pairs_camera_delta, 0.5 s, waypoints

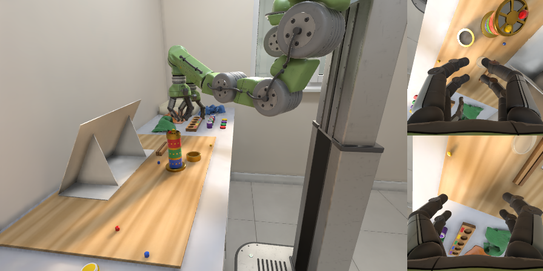R -63 -99 1185, 2 94 34, -96 11 -26, 100, tips 19 -58 146, 18 59 147, -18 58 147, -18 -58 147. L -101 -82 979, 2 94 33, -93 15 -35, 21, tips 18 19 147, 18 -19 147, -18 -19 147, -18 19 147. Base. Camera 1260, -2 -94 -34

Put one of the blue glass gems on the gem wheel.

R: position x=-1 y=+0 z=-1 rotation rx=+0.0 ry=+0.0 rz=+0.0 grip=+1 thumb thumb_x=+0 thumb_y=-1 thumb_z=+0 index index_x=+0 index_y=+0 index_z=+0 middle middle_x=+0 middle_y=+0 middle_z=+0 ring ring_x=+0 ring_y=+1 ring_z=+0 | L: position x=-70 y=+95 z=+9 rotation rx=+0.6 ry=+15.2 rz=+5.6 grip=+1 thumb thumb_x=+0 thumb_y=+0 thumb_z=+0 index index_x=+0 index_y=-1 index_z=+1 middle middle_x=+0 middle_y=+0 middle_z=+0 ring ring_x=+0 ring_y=+0 ring_z=+0 | base forward=+0 left=+0 turn_left=+0.0
